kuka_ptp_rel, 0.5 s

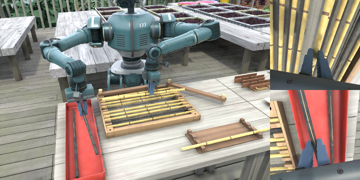R joints 86 38 -87 77 -93 89 19, 553 -233 890, 1 0 -100, 33 -94 0, 10. L joints 103 31 -107 111 -84 75 2, 405 81 896, 3 -3 -100, 97 23 2, 10. Torso joints 340. Base. Camera 1347 -23 1429, -88 2 -48, 4 100 -2

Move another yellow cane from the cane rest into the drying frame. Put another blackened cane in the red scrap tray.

R: PTP_REL {A1 -0.30, A2 -0.03, A3 0.10, A4 -3.39, A5 -0.02, A6 -0.26, A7 1.72}
R: GRIP(0.0)
L: PTP_REL {A1 -0.90, A2 -1.67, A3 -0.14, A4 0.58, A5 -0.85, A6 -0.87, A7 2.41}
L: GRIP(0.0)
